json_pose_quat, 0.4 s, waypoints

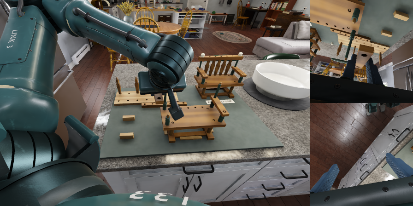R 337 -332 407, 0 0 -100, 0 100 0, 110. L 381 243 251, 47 43 -77, -68 73 0, 23. Base. Head 36 41. Camera 97 50 501, 61 44 -65, 59 -81 0
{"right": {"position": [0.337, -0.332, 0.407], "rotation": [0.000, 0.000, 1.000, 0.001], "gripper": 0.110}, "left": {"position": [0.381, 0.243, 0.251], "rotation": [0.316, -0.344, 0.876, 0.122], "gripper": 0.023}, "base": [0.000, 0.000, 0.000], "head": [0.626, 0.714]}

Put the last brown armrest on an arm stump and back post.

{"right": {"position": [0.337, -0.333, 0.407]}, "left": {"position": [0.416, 0.224, 0.255], "rotation": [0.322, -0.325, 0.881, 0.117], "gripper": 0.001}}
